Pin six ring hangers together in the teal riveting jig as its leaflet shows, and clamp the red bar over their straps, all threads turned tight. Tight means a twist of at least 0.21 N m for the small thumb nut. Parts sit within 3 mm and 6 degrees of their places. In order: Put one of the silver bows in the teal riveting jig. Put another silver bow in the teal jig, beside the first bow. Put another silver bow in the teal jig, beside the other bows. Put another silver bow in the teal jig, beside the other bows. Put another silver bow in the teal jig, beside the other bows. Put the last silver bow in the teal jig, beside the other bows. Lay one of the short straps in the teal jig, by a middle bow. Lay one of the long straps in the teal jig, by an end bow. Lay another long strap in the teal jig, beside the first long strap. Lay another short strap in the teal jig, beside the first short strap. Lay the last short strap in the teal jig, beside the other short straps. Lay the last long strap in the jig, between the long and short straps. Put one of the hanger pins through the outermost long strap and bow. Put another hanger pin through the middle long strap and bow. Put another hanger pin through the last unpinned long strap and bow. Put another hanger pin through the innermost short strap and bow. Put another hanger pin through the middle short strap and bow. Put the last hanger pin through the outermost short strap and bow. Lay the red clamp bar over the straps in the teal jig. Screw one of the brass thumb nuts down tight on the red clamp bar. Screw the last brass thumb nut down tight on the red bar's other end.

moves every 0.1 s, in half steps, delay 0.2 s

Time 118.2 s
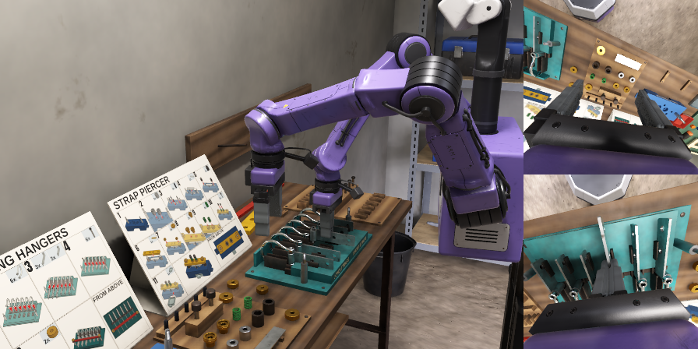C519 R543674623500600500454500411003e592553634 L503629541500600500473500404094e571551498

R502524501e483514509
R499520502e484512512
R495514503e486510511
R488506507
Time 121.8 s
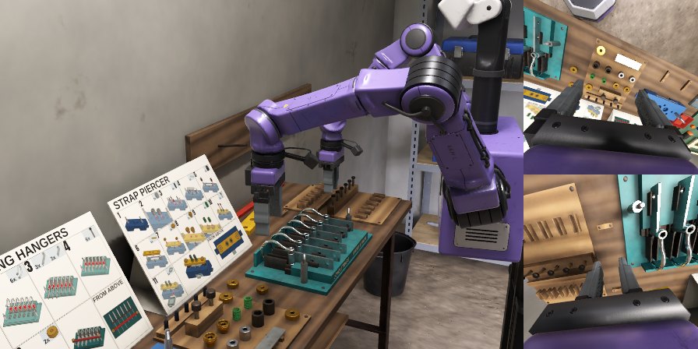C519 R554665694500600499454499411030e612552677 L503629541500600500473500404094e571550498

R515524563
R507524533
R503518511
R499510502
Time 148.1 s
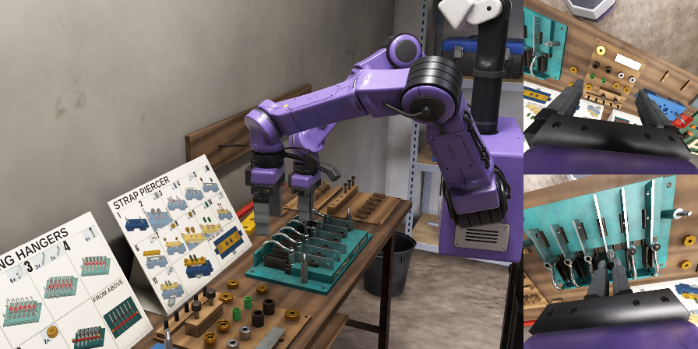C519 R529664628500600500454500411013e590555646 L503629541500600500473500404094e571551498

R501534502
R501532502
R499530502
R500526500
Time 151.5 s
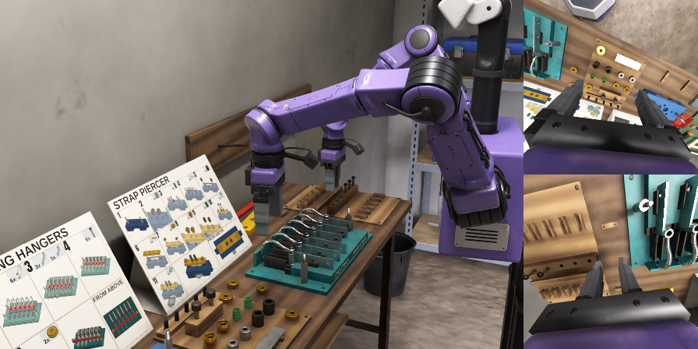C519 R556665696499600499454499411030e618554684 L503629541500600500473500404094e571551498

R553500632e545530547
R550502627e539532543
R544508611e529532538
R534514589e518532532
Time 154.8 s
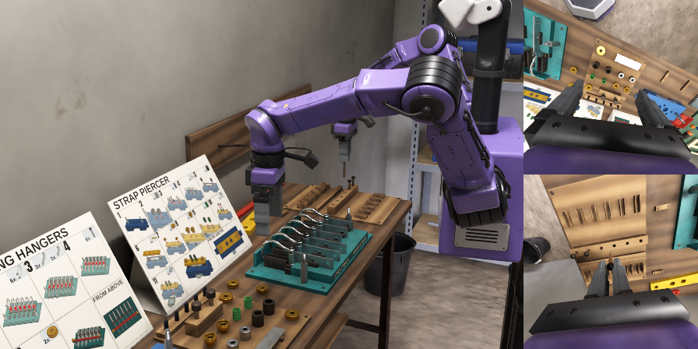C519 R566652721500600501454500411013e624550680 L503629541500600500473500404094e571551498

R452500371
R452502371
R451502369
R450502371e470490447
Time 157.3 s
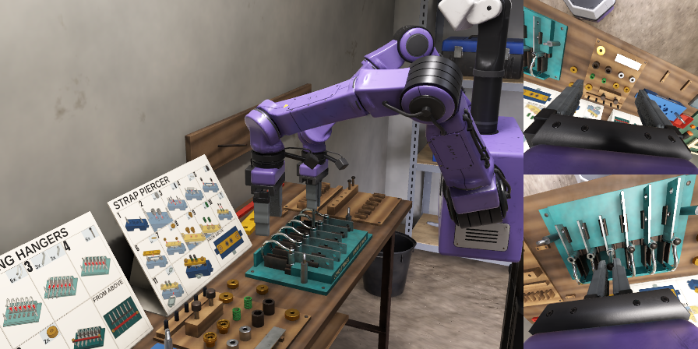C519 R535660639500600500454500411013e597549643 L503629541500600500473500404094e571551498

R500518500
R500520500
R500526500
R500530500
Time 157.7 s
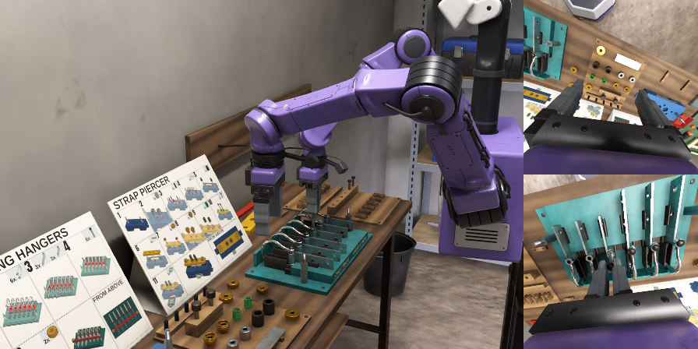C519 R535663639500600500454500411013e595550643 L503629541500600500473500404094e571551498

R500534500
R499532502
R502532501
R500528500
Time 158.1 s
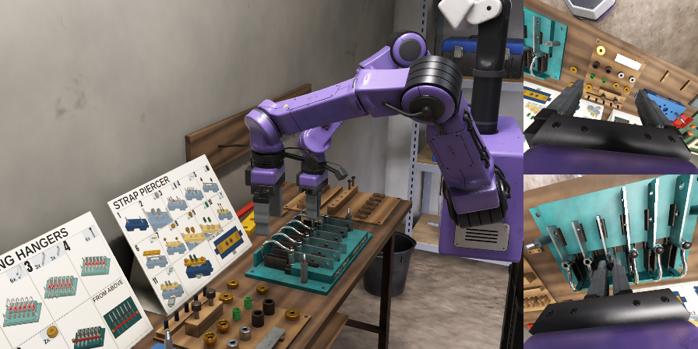C519 R535668639500600500454500411013e592553643 L503629541500600500473500404094e571550498

R500526500
R500522500
R500514500
hold
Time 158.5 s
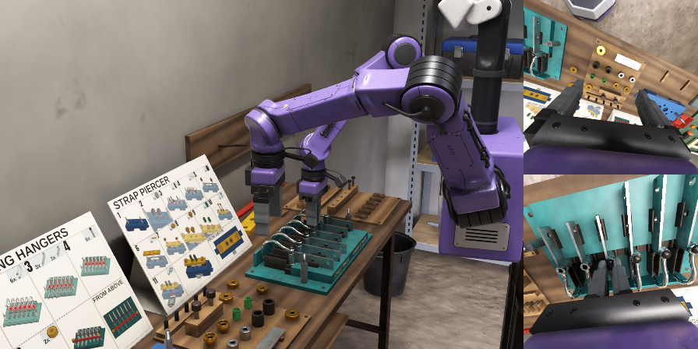C519 R535673639500600500454500411013e590555643 L503629541500600500473500404094e571550498

hold
hold
R500500500500500500517
hold
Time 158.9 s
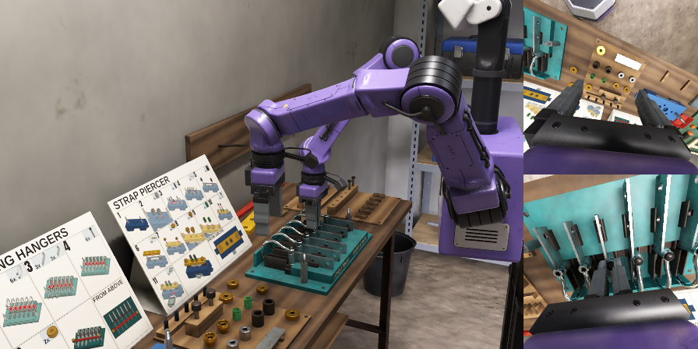C519 R535674639500600500454500411013e589555643 L503629541500600500473500404094e571550498

hold
hold
R502496501
R503478503
R507456512
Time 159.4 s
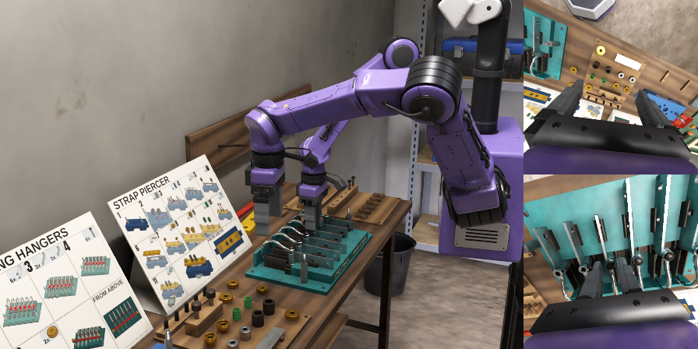C519 R535674639500600500454500411030e589555643 L503629541500600500473500404094e571551498

R517448542
R531454578
R543474609
R549488625
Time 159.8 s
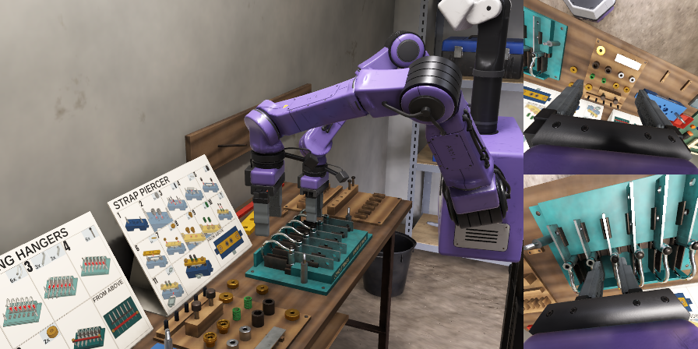C519 R537667645500600500454500411030e595551646 L503629541500600500473500404094e571551498

R551498630
R551500630
R551500630
R551500630
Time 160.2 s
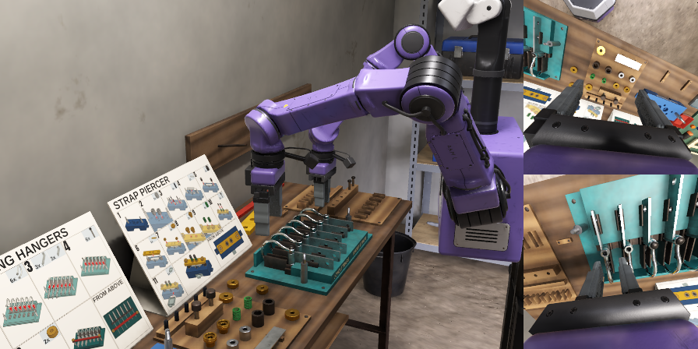C519 R545665666500600499454499411030e602549658 L503629541500600500473500404094e571551498

R551500630e542506569
R553502630e544510569
R553500632
R553500632
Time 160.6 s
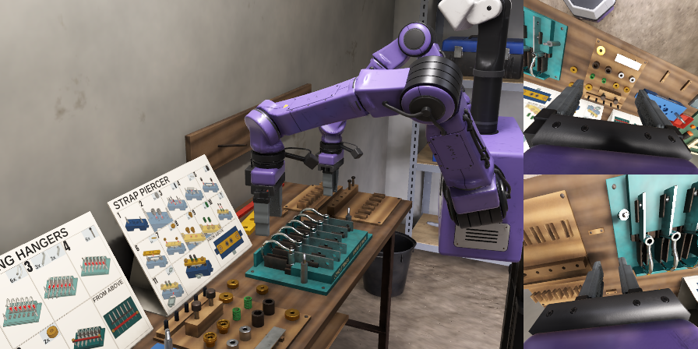C519 R554665687500600499454499411030e609549670 L503629541500600500473500404094e571551498

R551500632
R551500632
R551500632
R551500632
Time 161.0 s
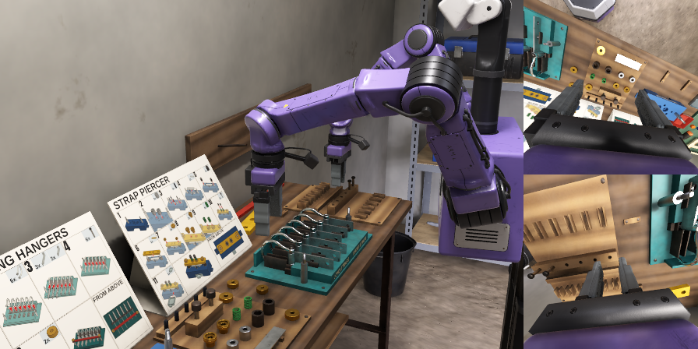C519 R562665709500600499454499411030e616553681 L503629541500600500473500404094e571551498

R552500628
R549500623e533536551
R542508606e526538547
R533514587
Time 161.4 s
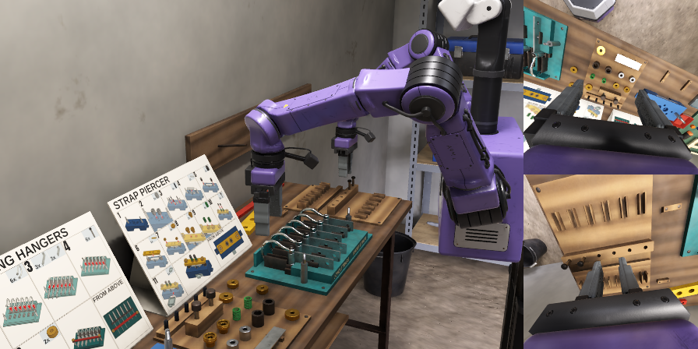C519 R571666730500600499454499411030e622558690 L503629541500600500473500404094e571551498

R522522554
R510522528
R503516509
R499508502
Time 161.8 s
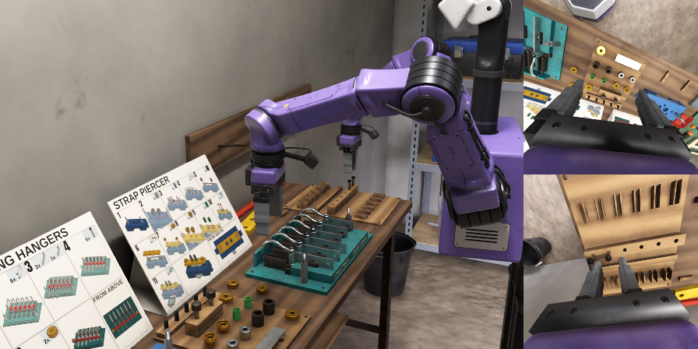C519 R575669742500600499454499411030e624563695 L503629541500600500473500404094e571551498

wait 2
R500500500
hold
R500500500
hold
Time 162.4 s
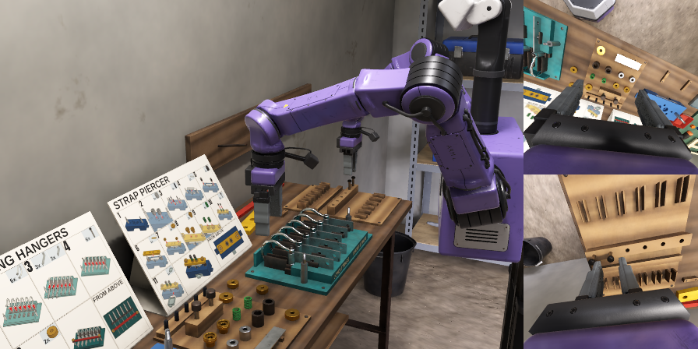C519 R575670742500600500454500411030e623564696 L503629541500600500473500404094e571551498

R500510500
R500530500
R500542500
R500544500
R500530500
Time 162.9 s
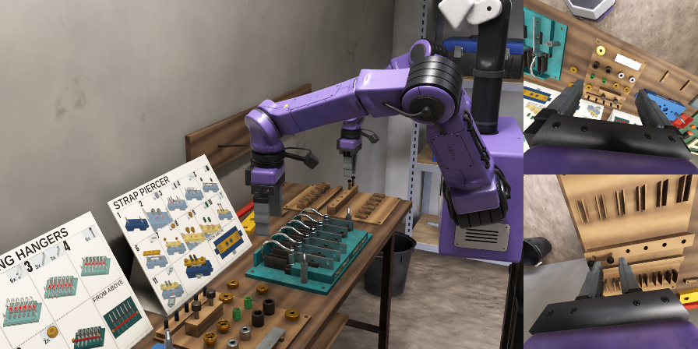C519 R575673742500600500454500411030e622566697 L503629541500600500473500404094e571551498

R500516500
hold
hold
R500500500500500500479
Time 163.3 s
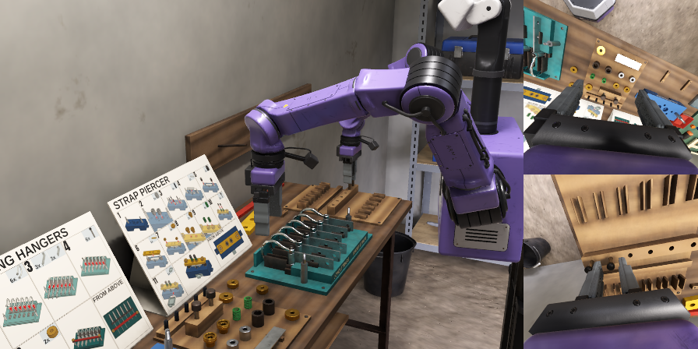C519 R575677742500600500454500411030e621568698 L503629541500600500473500404094e571551498

hold
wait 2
R500488500500500500496
R500464500500500500504
R500432500
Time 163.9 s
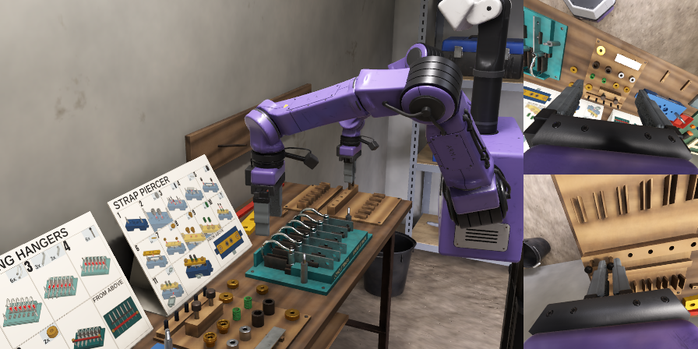C519 R575677742500600500454500411013e621568698 L503629541500600500473500404094e571551498

R501404498
R496392484
R487390461
R473412428e498438430
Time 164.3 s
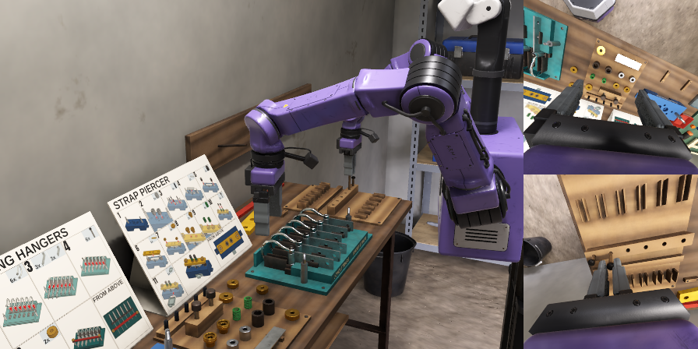C519 R575666742500600500454500411013e625561693 L503629541500600500473500404094e571551498

R462444397
R453476376
R448494364
R449500362
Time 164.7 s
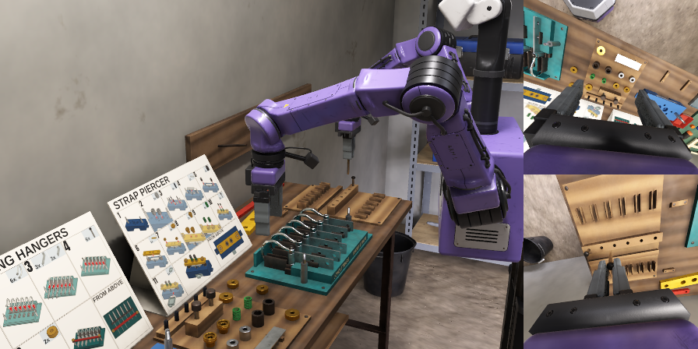C519 R571652730500600500454500411013e623551682 L503629541500600500473500404094e571551498

R449502362
R449502362
R449502362
R449502360
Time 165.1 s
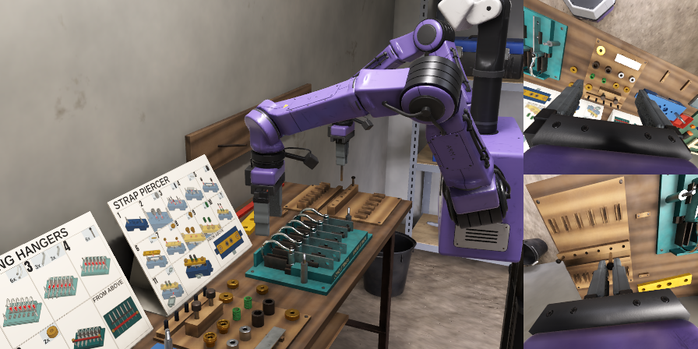C519 R562652708500600501454501411013e618546670 L503629541500600500473500404094e571551498

R449502362
R449500362
R449500362e472496446
R449500362e474500453
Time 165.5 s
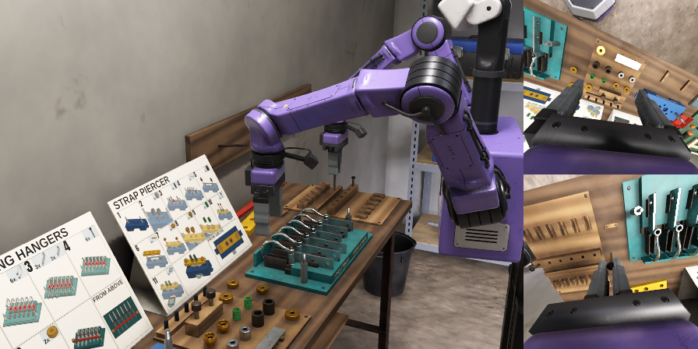C519 R553652685500600501454501411013e613544659 L503629541500600500473500404094e571551498

R451502363e472502452
R455508376e468506453
R462520397
R471530427
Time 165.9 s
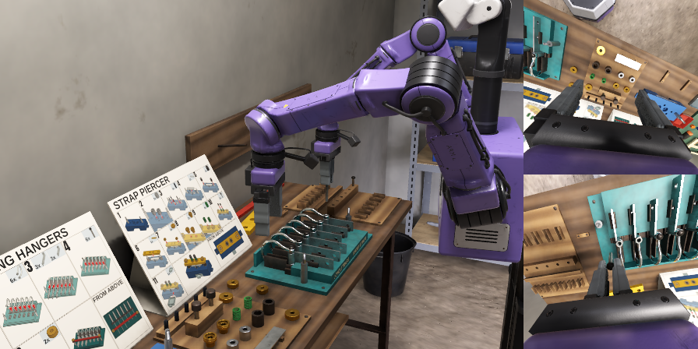C519 R545652662500600501454501411013e608544650 L503629541500600500473500404094e571551498

R483532458
R493526481
R498516493
hold
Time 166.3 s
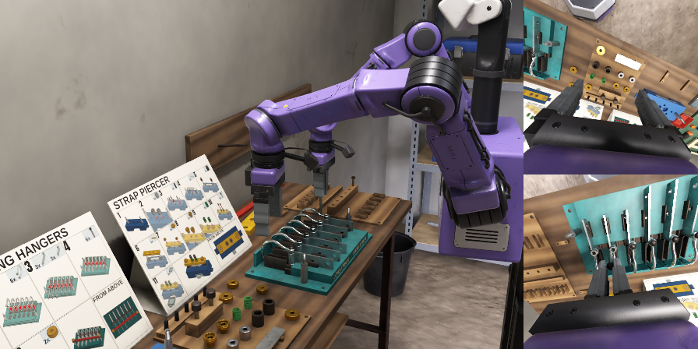C519 R541656651500600500454500411013e603546646 L503629541500600500473500404094e571551498

hold
hold
R500508500
R501514502
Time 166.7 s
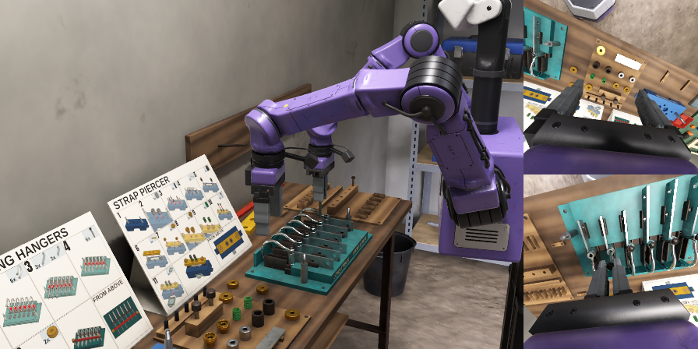C519 R541658650500600500454500411013e602546646 L503629541500600500473500404094e571551498

R501518502
R500516500
R499516498
R499516498
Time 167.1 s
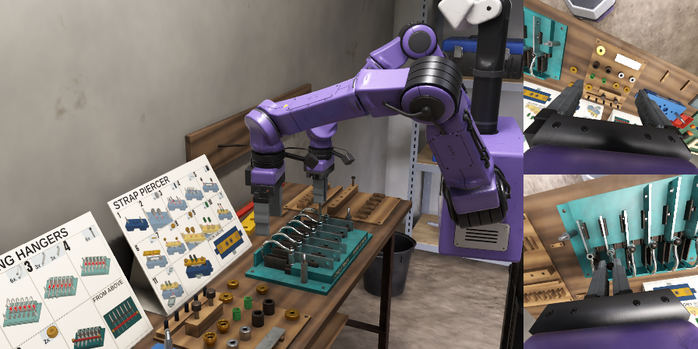C519 R541660650500600500454500411013e601547646 L503629541500600500473500404094e571551498

R498518499
R500520500
R502526501
R502530501
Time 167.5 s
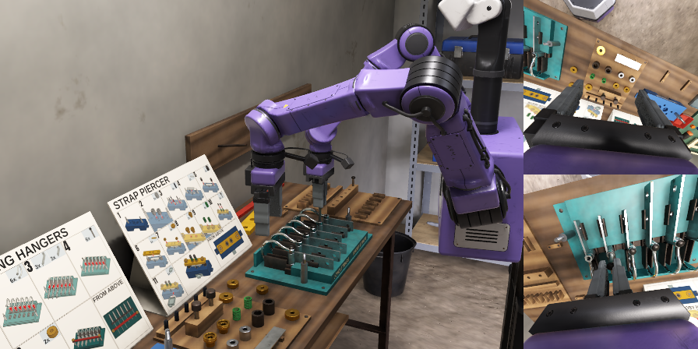C519 R540663650500600500454500411013e599548646 L503629541500600500473500404094e571551498

R502532501
R502534501
R502532501
R502530501
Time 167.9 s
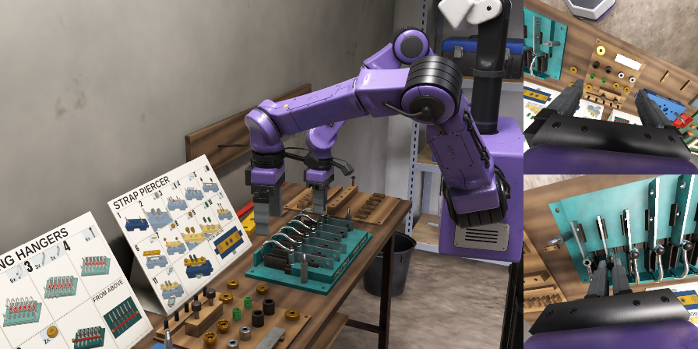C519 R541669650500600500454500411013e596550646 L503629541500600500473500404094e571551498

R500526500
R500522500
R500514500
hold
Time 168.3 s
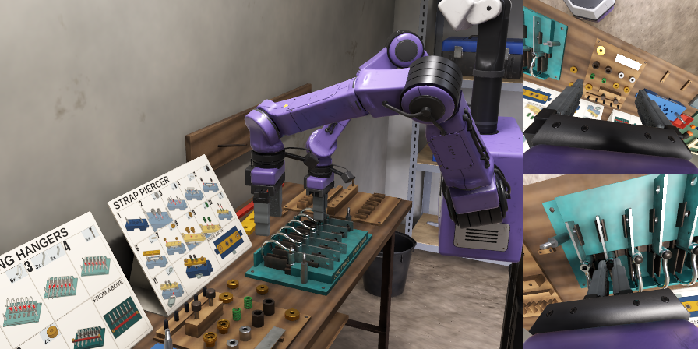C519 R541674650500600500454500411013e593553647 L503629541500600500473500404094e571551498

hold
hold
R500500500500500500517
hold
hold
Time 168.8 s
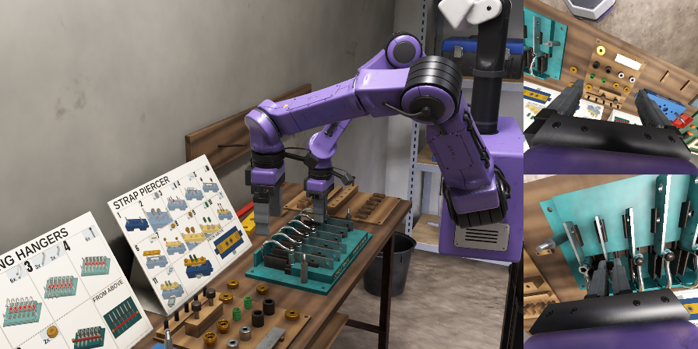C519 R541674650500600500454500411018e592553647 L503629541500600500473500404094e571551498

hold
R500496500
R501478502
R505458512
R517448542
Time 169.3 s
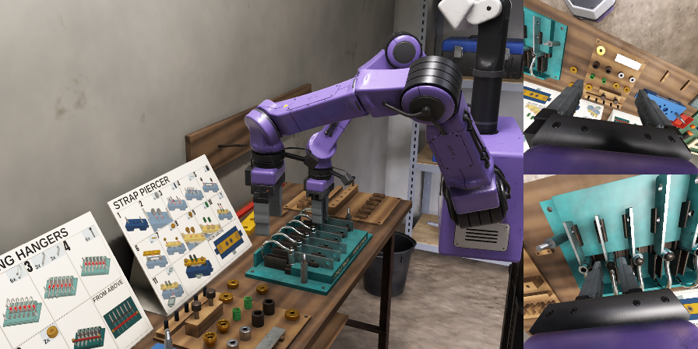C519 R541674650500600500454500411030e593553647 L503629541500600500473500404094e571551498

R530454576
R542472606
R548486620
R550498627
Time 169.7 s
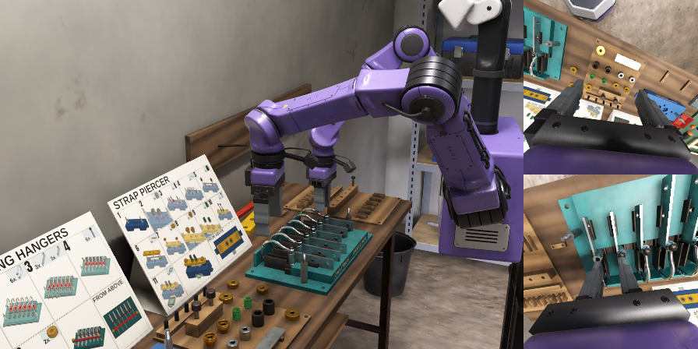C519 R544666660500600500454500411030e600548652 L503629541500600500473500404094e571551498

R550500627
R550500627
R550500627
R550500627
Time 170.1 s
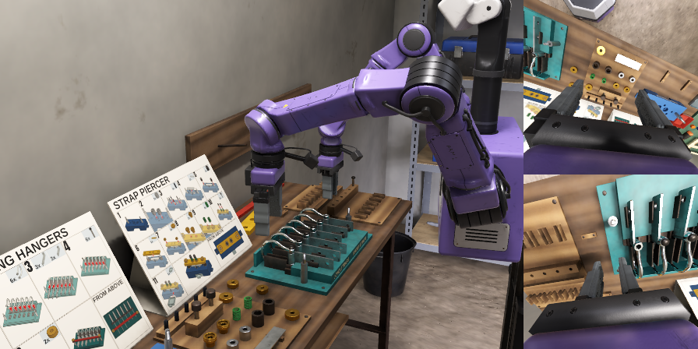C519 R553666681500600499454499411030e606548664 L503629541500600500473500404094e571551498

R551500630
R551500630
R550500629
R550500629e538526561
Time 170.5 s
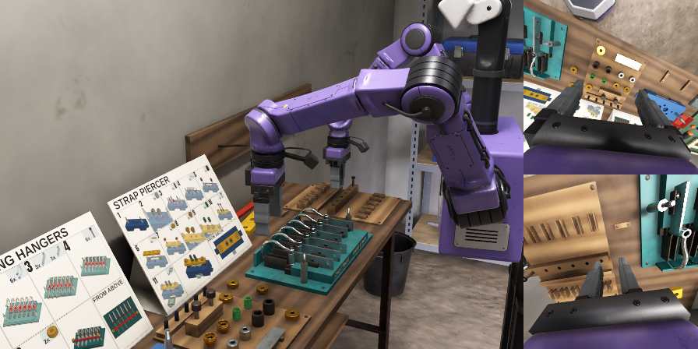C519 R561666703500600499454499411030e612550675 L503629541500600500473500404094e571551498

R550500629e538528561
R550498629e537532559
R550498629e532534555
R548500627e528538552
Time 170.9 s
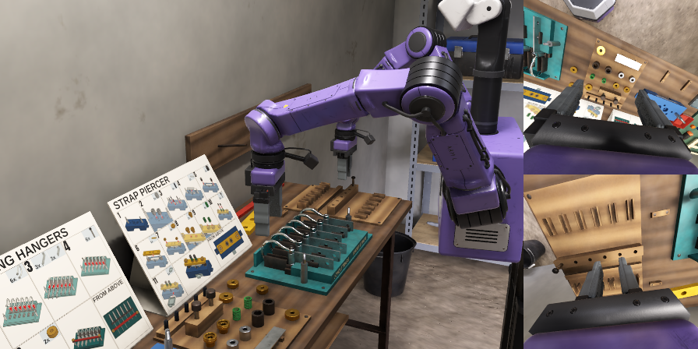C519 R569666724500600499454499411030e619555685 L503629541500600500473500404094e571551498

R548502620e525542551
R540508604
R532516582
R520522552
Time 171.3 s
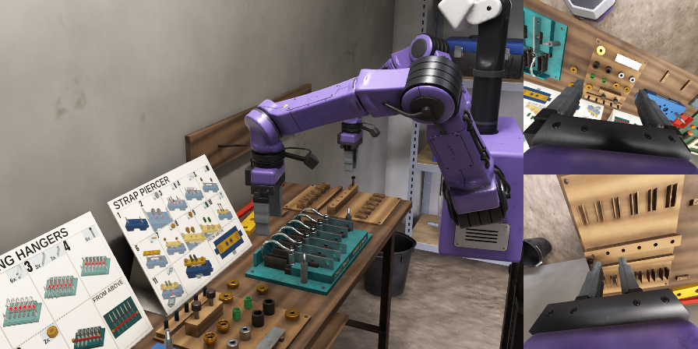C519 R577666744500600499454499411030e623562694 L503629541500600500473500404094e571551498

R509522526
R502516509
hold
hold
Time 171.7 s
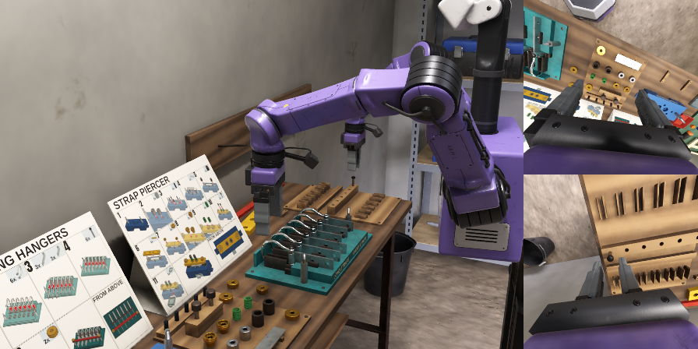C519 R580669751500600499454499411030e623566698 L503629541500600500473500404094e571551498

R500500500
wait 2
R500520500
R501538498
R501546498
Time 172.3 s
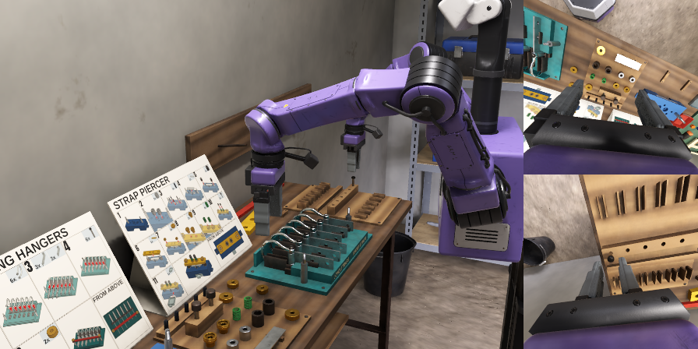C519 R580670751500600500454500411030e623567698 L503629541500600500473500404094e571551498

R500538500
R500522500
R500510500
hold
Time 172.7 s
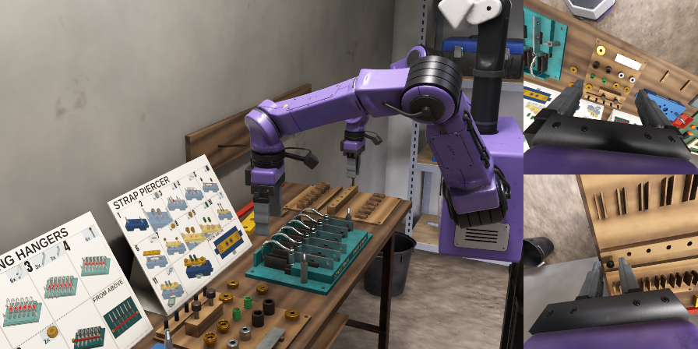C519 R580677751500600500454500411030e621570700 L503629541500600500473500404094e571551498

R500500500500500500479
hold
hold
hold
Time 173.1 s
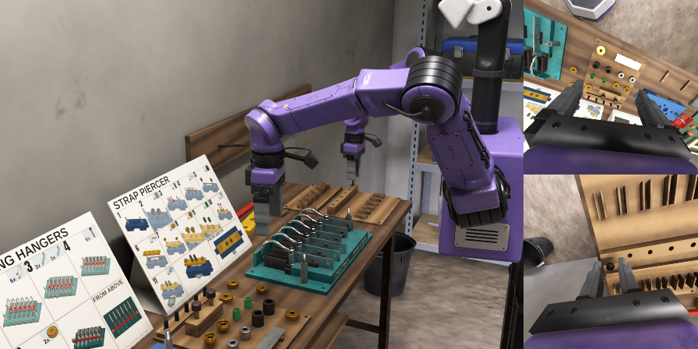C519 R580677751500600500454500411013e621570700 L503629541500600500473500404094e571551498

R500496500
R500476500502500501496
R500450500502500501504
R501418498
R500398494
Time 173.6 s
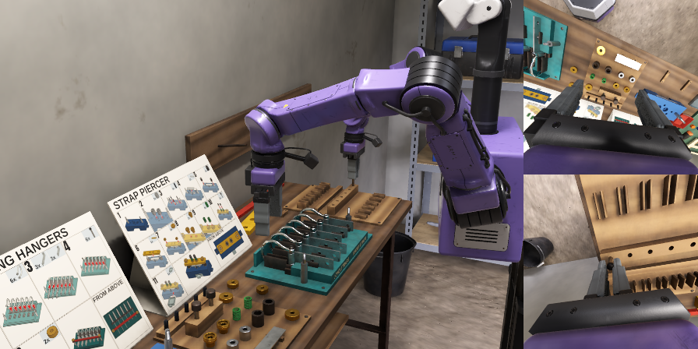C519 R580676751500600500454500411013e622568699 L503629541500600500473500404094e571551498

R493390475
R483396451e503438440
R469426416e491438431
R458460388e482444428
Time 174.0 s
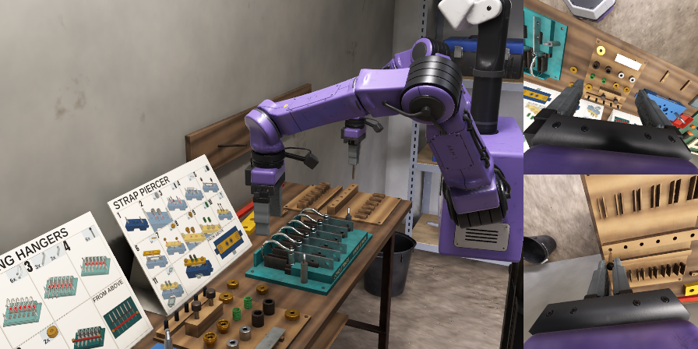C519 R579659749499600501454500411013e625559692 L503629541500600500473500404094e571551498

R450486371
R450498364
R450500364
R450500364
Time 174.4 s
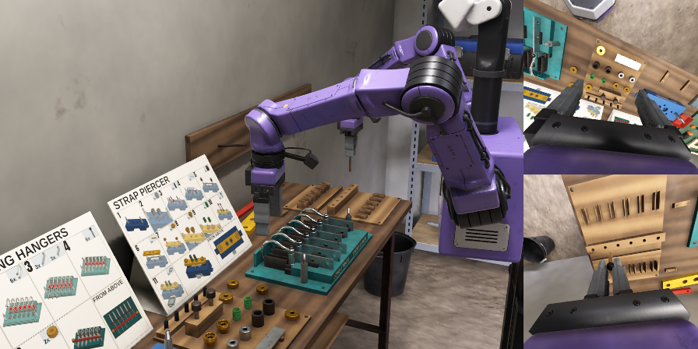C519 R572652731500600501454501411013e622550680 L503629541500600500473500404094e571551498

R450500364
R451500363
R451502363
R450502364
